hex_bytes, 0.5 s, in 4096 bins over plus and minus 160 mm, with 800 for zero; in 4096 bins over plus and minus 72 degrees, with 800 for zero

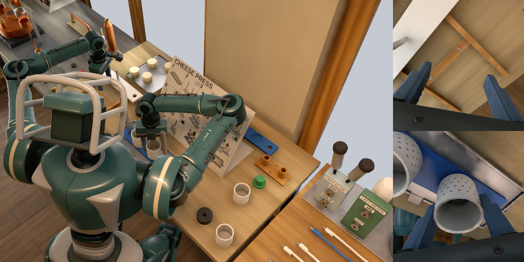R -163 1134 818, 1 98 -18, 100 0 4, 57. L -390 1082 1125, -1 100 -2, -26 -2 -96, 73. Base. Camera 1213, 0 78 62, 100 0 0

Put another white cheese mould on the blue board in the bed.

8177FC874800800800920800800800800800800567800800800
